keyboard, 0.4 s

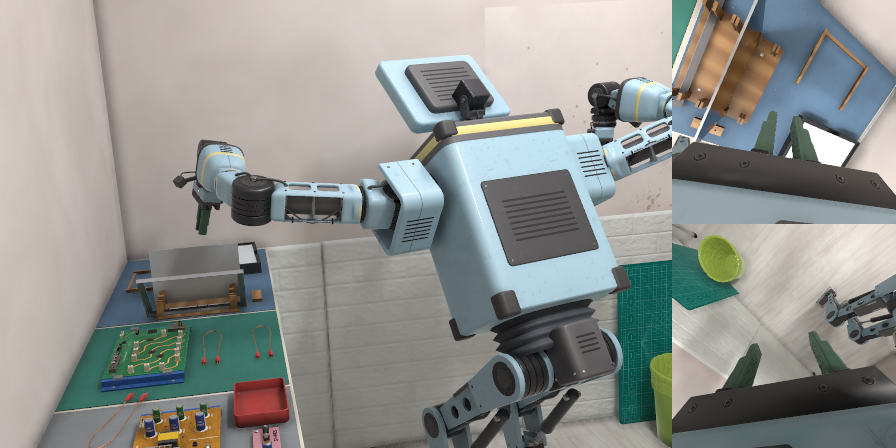R 740 384 2029, 0 100 0, -33 0 -94, 67. L -388 455 1875, -26 96 8, -41 -18 90, 20. Base. Camera 1411, -1 24 97, 100 6 0

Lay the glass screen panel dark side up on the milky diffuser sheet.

L> a8 r7 s68 k5 e12 l10 z3
